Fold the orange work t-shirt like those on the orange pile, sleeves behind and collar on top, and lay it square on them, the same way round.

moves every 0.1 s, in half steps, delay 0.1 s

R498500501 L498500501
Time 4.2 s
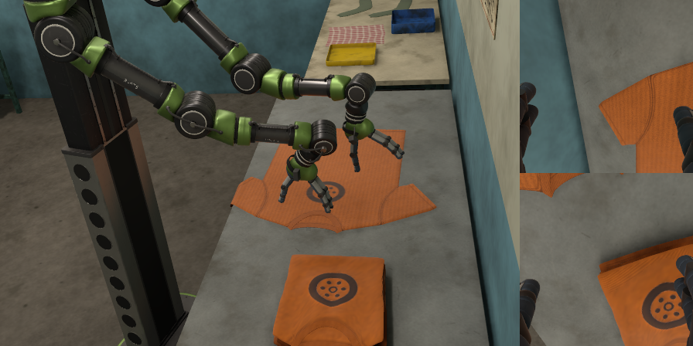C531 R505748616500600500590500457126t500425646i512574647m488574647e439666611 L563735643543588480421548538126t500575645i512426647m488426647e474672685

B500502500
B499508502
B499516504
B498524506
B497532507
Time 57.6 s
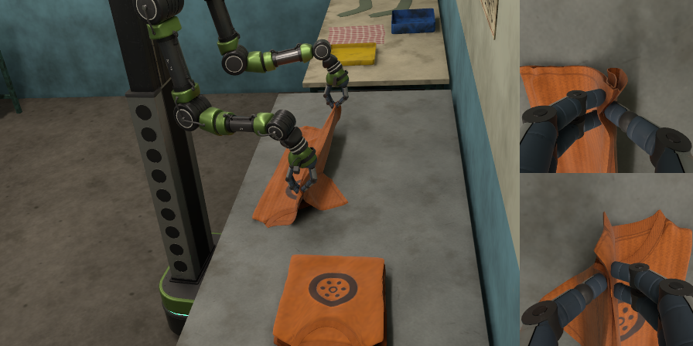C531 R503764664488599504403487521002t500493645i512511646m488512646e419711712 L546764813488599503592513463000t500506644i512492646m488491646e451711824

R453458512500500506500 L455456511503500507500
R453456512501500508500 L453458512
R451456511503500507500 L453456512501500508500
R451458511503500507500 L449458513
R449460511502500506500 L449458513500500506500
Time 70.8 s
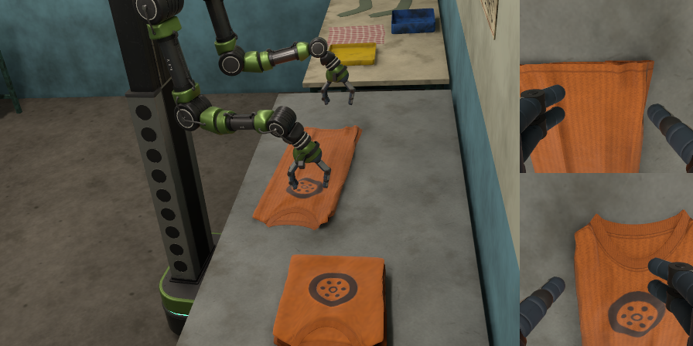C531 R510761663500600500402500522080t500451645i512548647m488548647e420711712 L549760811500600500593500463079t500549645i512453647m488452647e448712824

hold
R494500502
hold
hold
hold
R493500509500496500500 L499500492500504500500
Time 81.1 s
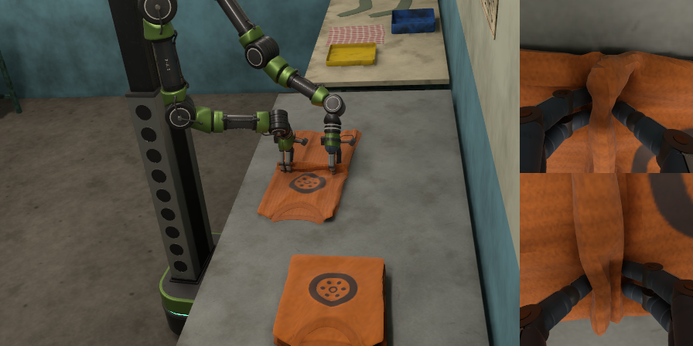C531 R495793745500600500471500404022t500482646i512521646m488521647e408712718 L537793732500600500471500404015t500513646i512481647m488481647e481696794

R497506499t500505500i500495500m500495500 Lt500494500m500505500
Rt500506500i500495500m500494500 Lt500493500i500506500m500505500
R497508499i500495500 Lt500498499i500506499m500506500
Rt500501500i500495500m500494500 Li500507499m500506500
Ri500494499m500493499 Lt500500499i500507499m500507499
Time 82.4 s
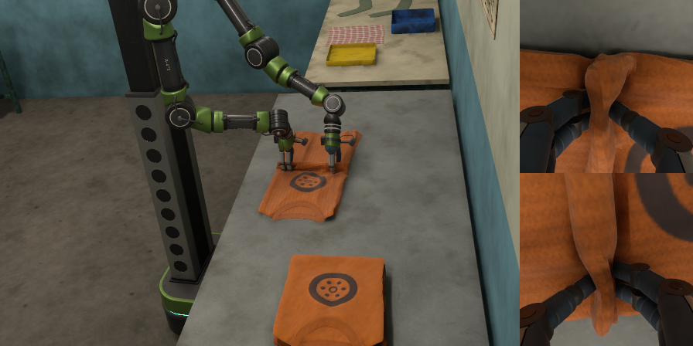C531 R495793745500600500471500404011t500484645i512512647m488512647e408712718 L537793732500600500471500404003t500508645i512488646m488488647e481696794

Rt500526486i500479490m500479490 L497508503
R498506501t500524488m500480491
R498508501
L496506501
Ri500482492
hold
L497508503
hold
hold
hold
hold
hold
L496506501
hold
hold
L497508503
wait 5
R497508499
L496506501
hold
L496508501
hold
hold
hold
hold
R498506501 L497506503
hold
R498508501
hold
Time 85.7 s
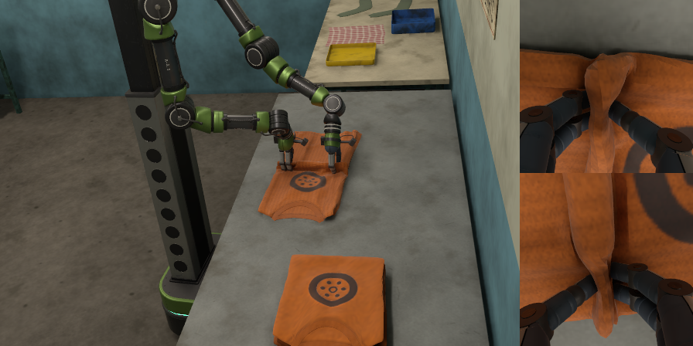C531 R495793745500600500471500404007t500486644i512509646m488510646e408712718 L537793732500600500471500404003t500508645i512488646m488488646e481696794

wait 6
R497500499 L496500501
R497492497 L496492500
R496480495 L497480497
R495468493502498499500 L497468493
R494460491 L496460491
R493460488 L494458490
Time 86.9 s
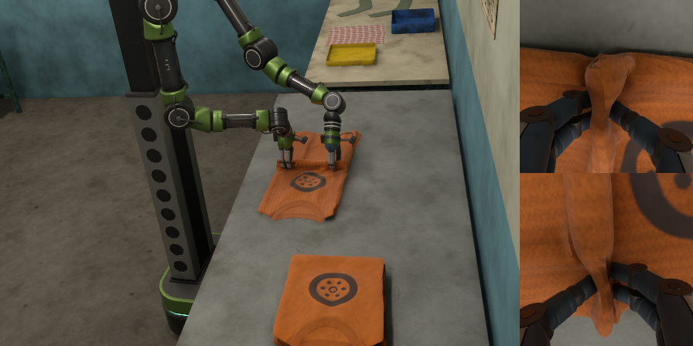C531 R495789744500600500471500404007t500486644i512509646m488510646e406712718 L536789731500600500471500404003t500508645i512488646m488488646e478698795

R493460488502500499500 L495458487
R494460485504502499500 L495460487
R493460483 L494460485498500501500
R493460481504502499500 L494462485
R491462482504502499500 L493462481496500501500
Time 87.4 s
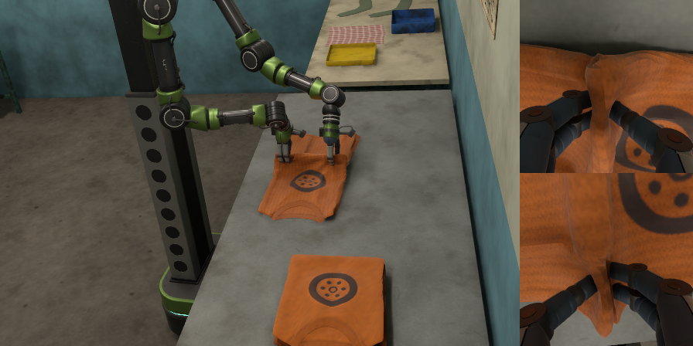C531 R494781741501600502471502404007t500486644i512509646m488510646e403712718 L536781728500600499471499404003t500508645i512488646m488488646e475700796

R492462480506502500500 L493462481
R492462480 L491462478496500501500
R492464475504502499500 L491462478
R491464476504502499500 L492464475
R490464474504502499500 L490464474498500501500
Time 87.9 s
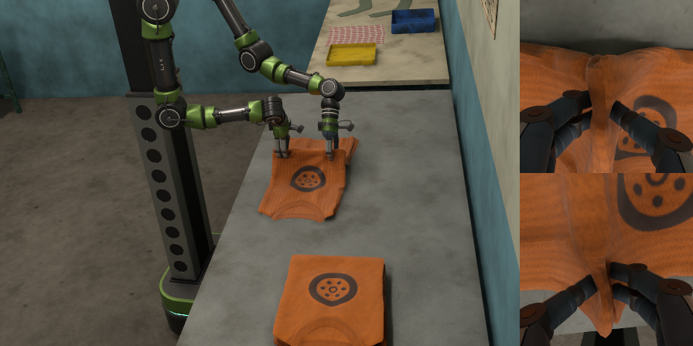C531 R492773736502600505469505405007t500486644i512509646m488510646e400712719 L534773724499600497471497404003t500508645i512488646m488488646e474700796

R489464472506502498500 L490464474496500501500
R491466471 L489466472
R492472475504502499500 L492472475
R493478481 L492478480498500501500
R495488487 L495486487
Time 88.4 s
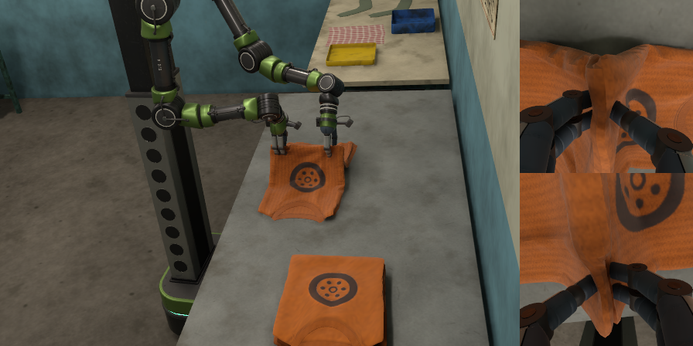C531 R491767731503600508468509406007t500486644i512509646m488510646e398712720 L533767719498600496471496404003t500508645i512488646m488488646e474699794

hold
hold
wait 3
R497496499502500499500 L497496499
R496490495504502499500 L497490497497500499500
R494482491 L495482493
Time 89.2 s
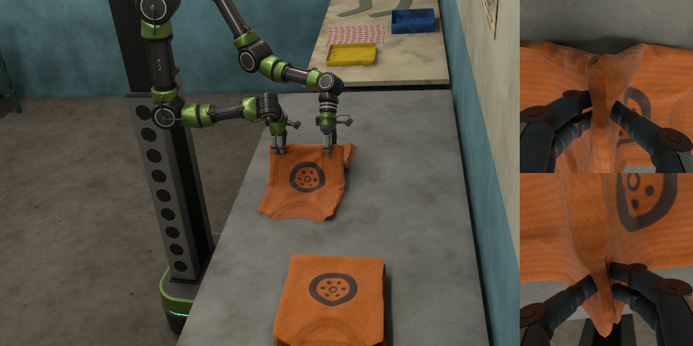C531 R491765730503600508468509406007t500486644i512509646m488510646e398712720 L532765718498600495471495404003t500508645i512488646m488488646e474699794

R491476488506504498500 L492474490497500499500
R490466487506504498500 L490466487496500500500
R489458483507504495500 L491458482495500498500
R491450478507506495500 L489450478495500498500
R491444476509506494500 L489442477495500498500
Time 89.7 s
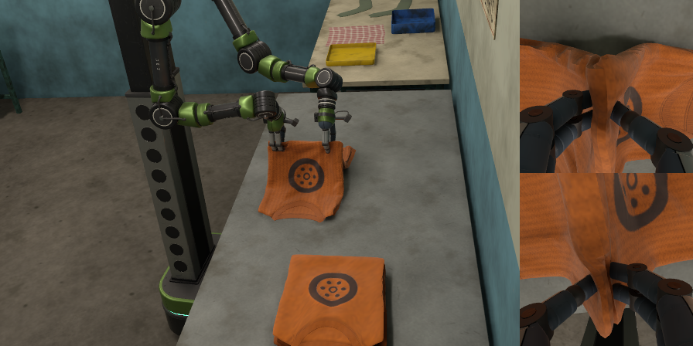C531 R489759727505599512466513407007t500486644i512509646m488510646e396711721 L531759715499600493471493404003t500508645i512488646m488488646e473700794

R490438474509508494500 L488438475493500498500
R490438474510506494500 L491436476
R491436476510506494500 L492436475493500498500
R491436476510508494500 L493434477493500498500
R493436477509508494500 L493434477493500498500
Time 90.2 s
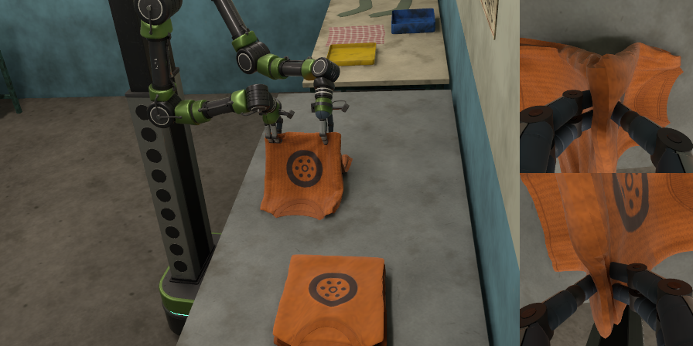C531 R488747722510598518463520409007t500486644i512509646m488510646e395711723 L530747710500599489471490405003t500508645i512489646m488488646e472700792

R493436477509508494500 L494434479493500498500
R494434479511508496500 L495434481493500498500
R494434479513508495500 L495434481
R496430478515510494500 L496430480494498500500
R496428478514512492500 L497426482494498500500
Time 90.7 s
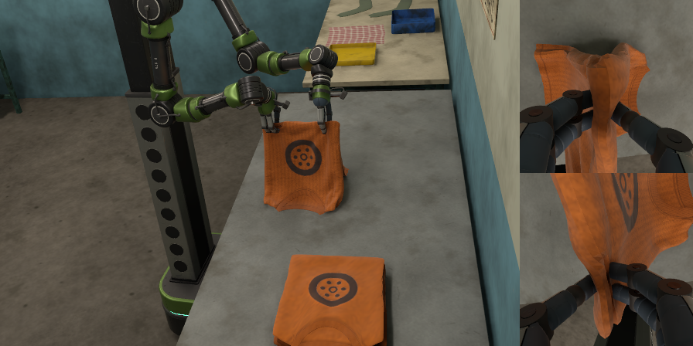C531 R487734718515596524459528413007t500486644i512509646m488510646e397711724 L529734706501599485471486405003t500508645i512489646m488489646e473698790

R496426480514514492500 L497424482494498500500
R496426480516514492500 L499422481495500498500
R499426481516514492500 L500424483495500498500
R501428480517512493500 L502428482495500498500
R503434481517512493500 L504432483494500500500
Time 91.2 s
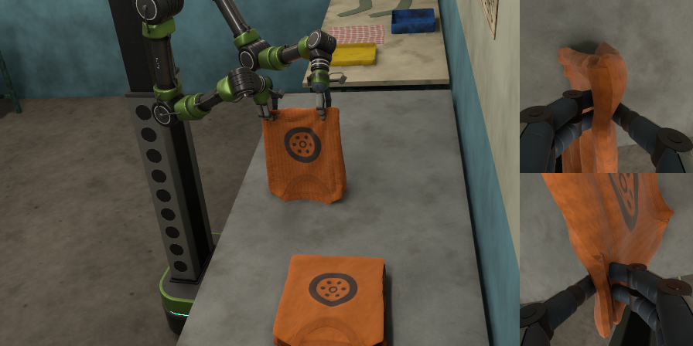C531 R487719714522592532453539421006t500486644i512509646m488510646e401712724 L529719702502598481472482406003t500508645i512489646m488489646e476695787

R506438483516512492500 L506438483494500500500
R509448484512510493500 L509446486494498500500
R513454484508508493500 L514454486495496498500
R521462481500504494500 L520462486497494497500
R530466478496500495500 L532466483497492497500
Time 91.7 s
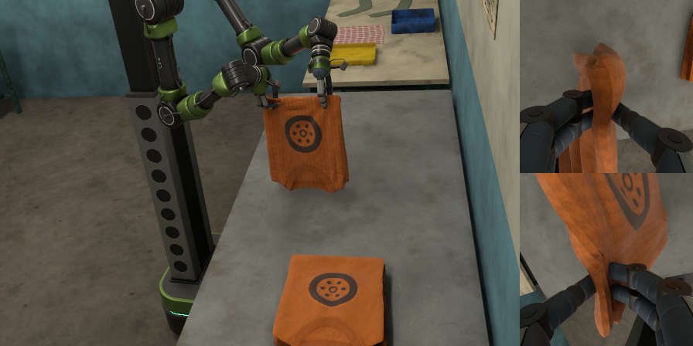C531 R489708710529588538450548428006t500486644i512508645m488510646e406712721 L531708698503597477473479406003t500508645i512489646m488489646e479692783

R540470471492498495500 L542470481497490497500
R552472467490496495500 L552472480497490497500
R558476462487496494500 L560474477497488497500
R564476460487494494500 L566476476497488497500
R565480457487496494500 L570480477497488497500
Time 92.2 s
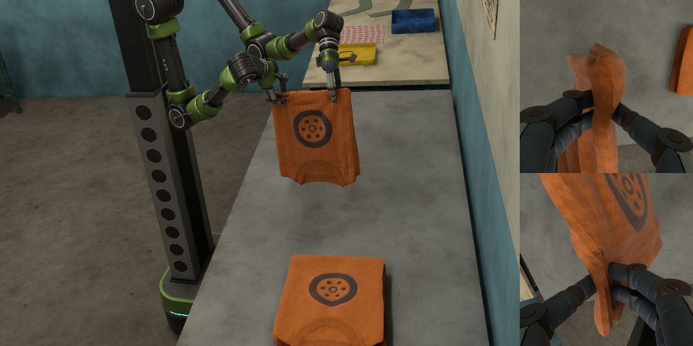C531 R498702704531589533453545424006t500486644i512508646m488510646e418712712 L540702694506597476479478405003t500508645i512489646m488489646e485685779

R567480457487496494500 L570480477497490497500
R565482457487496494500 L568482476498490494500
R562482461487496494500 L564484477498490494500
R560484461487496494500 L561486476496488495500
R558486462487494494500 L560486479497488497500
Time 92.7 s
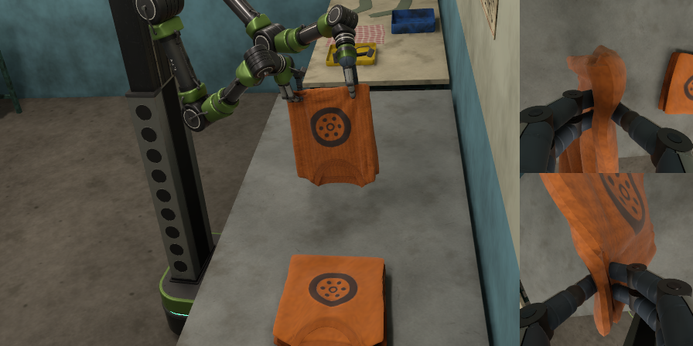C531 R511698695533591527456540419006t500486644i512509646m488510646e431708703 L554698688510596475485477404003t500508645i512489646m488489646e492676774

R558488462487494494500 L558486477497488497500
R556488463487494494500 L558488479497488497500
R558488462487496494500 L560488477496488495500
R556490463487496494500 L560490477496488495500
R553492464487496494500 L556490478497490497500
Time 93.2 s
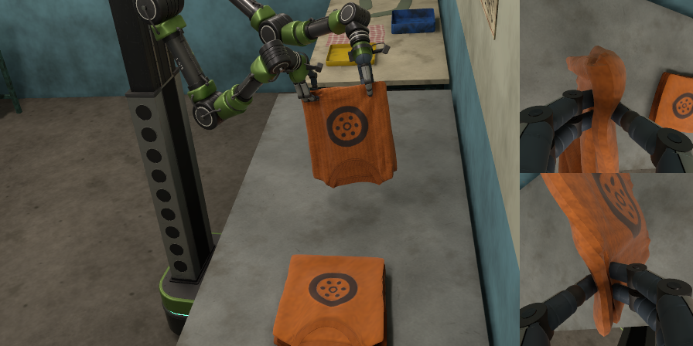C531 R523696686535592520461534414006t500486644i512509646m488510646e441704697 L567696683513596474493475403003t500508645i512489646m488489646e498666771

R548494468489496494500 L550494480499490496500
R541494473490496495500 L542494486499492496500
R534496478492496497500 L534496487499492496500
R526498483 L527496492
R519498488495498498500 L519498495497496499500
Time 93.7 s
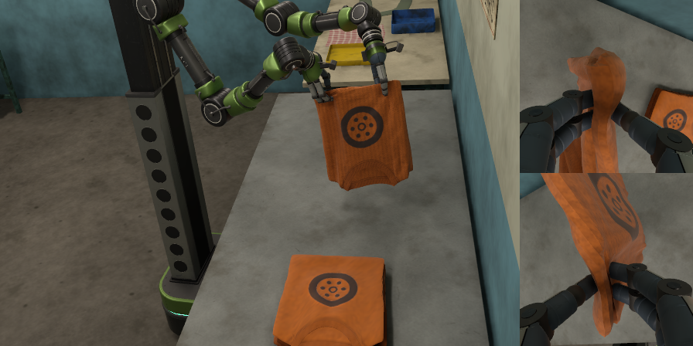C531 R533695680537592515464529411006t500486644i512509646m488510646e448700693 L576695679517595475498475403003t500508645i512489646m488489646e503655768

hold
L504500500
R500498500
hold
hold
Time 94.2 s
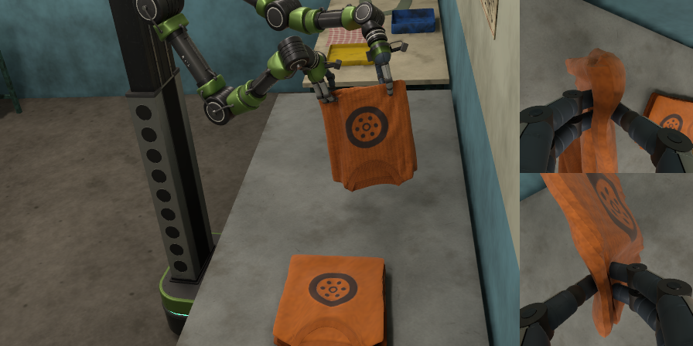C531 R535695679537592513465527411006t500486644i512509646m488510646e449699693 L578695679517595474499474404003t500508645i512489646m488489646e504653767

hold
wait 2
R497498503 L497498503
hold
hold
R497500503
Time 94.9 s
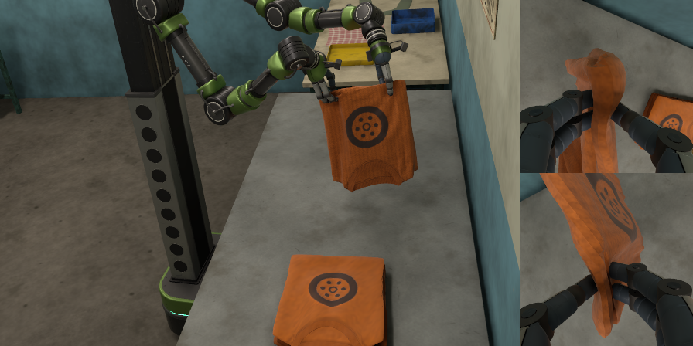C531 R535694679537592513465527411006t500486644i512509646m488510646e449699693 L578694679517595474499474404003t500508645i512489646m488489646e504653767

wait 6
B501497499
B502491499
B503484498
B504478496
B505473494
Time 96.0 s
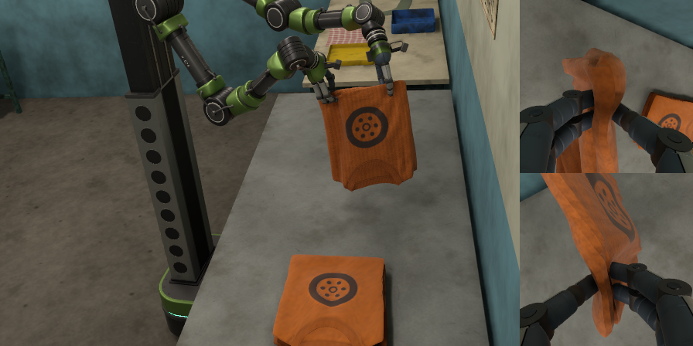C531 R534694675537592513464527411006t500486644i512509646m488510646e448699687 L578694674517595473499473404003t500508645i512489646m488489646e503653761

B506467494
B506462494
B507457492
B508453491
B510448490
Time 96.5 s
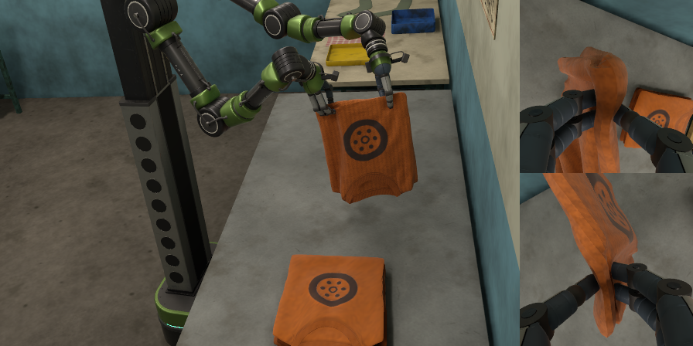C531 R529694652537592512462527412006t500486644i512509646m488510646e443699666 L573694651516595473496473404003t500508645i512489646m488489646e501653738

B510444490
B510441489
B511439489
B511436489
B511434488
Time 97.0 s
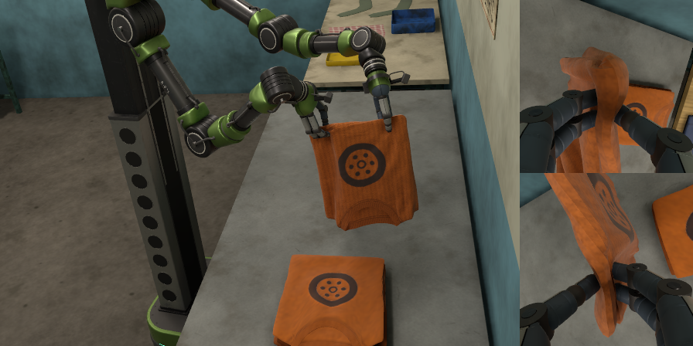C531 R521694617538592511459527413006t500486644i512509646m488510646e436699633 L565694614515595473492474404003t500508645i512489646m488489646e496653703

B511433488
B512433488
B512433488
B512434488
B511435488
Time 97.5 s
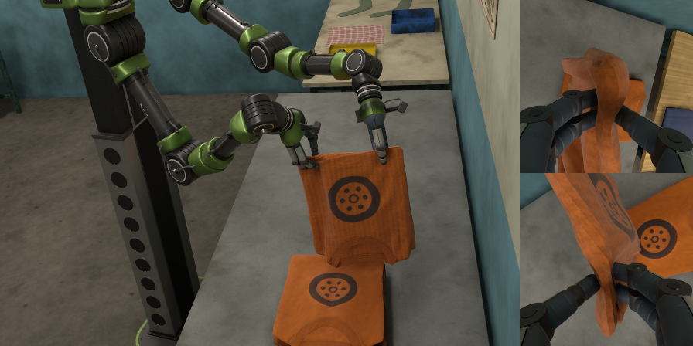C531 R511695577538592509455527415006t500486644i512509646m488510646e426699597 L554695572514595472488474404003t500508645i512489646m488489646e489653664

B511437488
B511439488
B511442489
B510445490
B509449491
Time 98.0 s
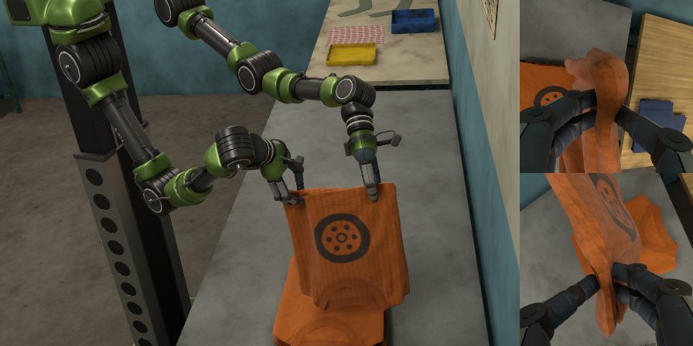C531 R499695540539592508452528417006t500486644i512509646m488510646e415699565 L542695534513595472484474405003t500508645i512489646m488489646e481653630

B508454492
B507459493
L498498507 B506464493
B505469494
B505474495
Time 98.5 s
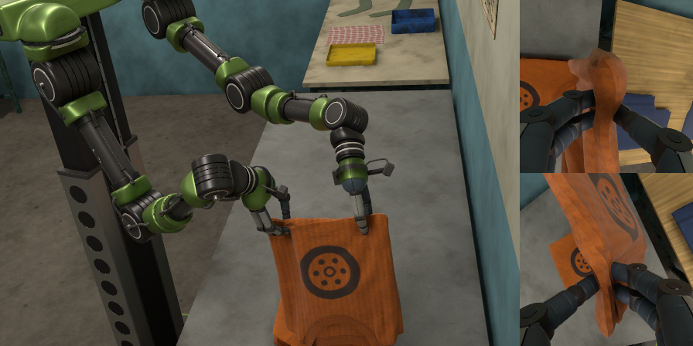C531 R490695516539592507449528418006t500486644i512509646m488510646e408699544 L533694508512595471482474405003t500508645i512489646m488489646e475653607

B504480497
B503486498
B501493499
hold
hold
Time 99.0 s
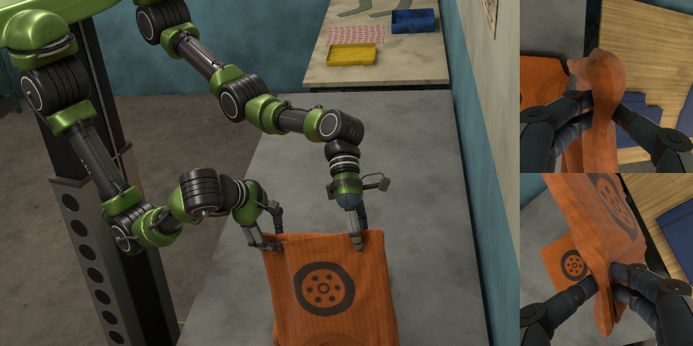C531 R487695507539592506449528419006t500486644i512509646m488510646e405699537 L530694499512595471481474405003t500508645i512489646m488489646e473653600

hold
hold
hold
hold
hold
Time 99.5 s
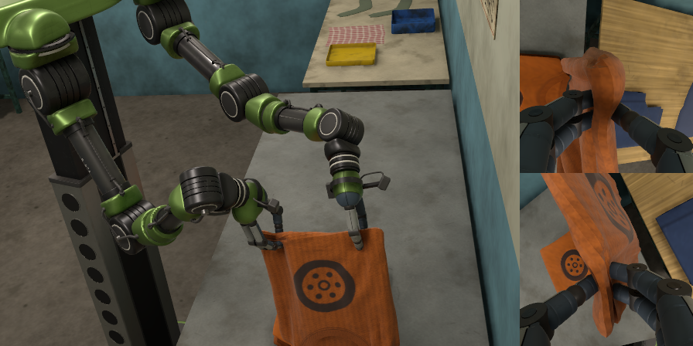C531 R487695507539592506449527419006t500486644i512509646m488510646e405699538 L530694499512595471481474405003t500508645i512489646m488489646e473653600

hold
hold
hold
hold
hold
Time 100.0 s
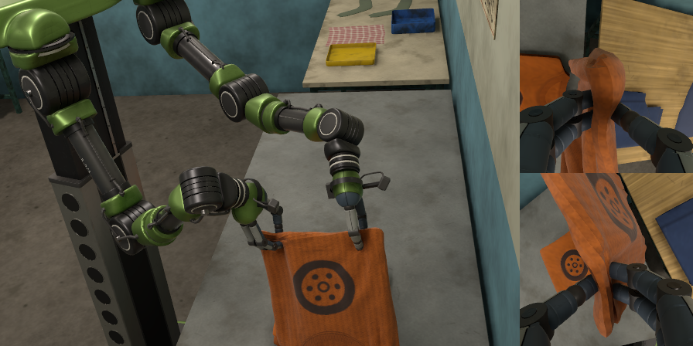C531 R487694508539592506449527419006t500486644i512509646m488510646e405699537 L530694499512595471481474405003t500508645i512489646m488489646e473653600

hold
hold
hold
hold
hold
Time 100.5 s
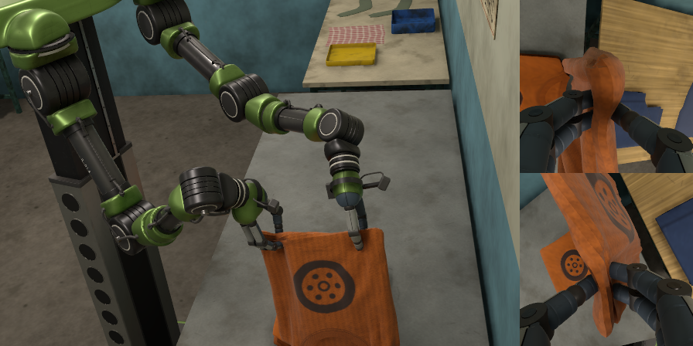C531 R487694508539592506449527419006t500486644i512509646m488510646e405699537 L530694499512595471481474405003t500508645i512489646m488489646e473653600

hold
hold
hold
hold
hold
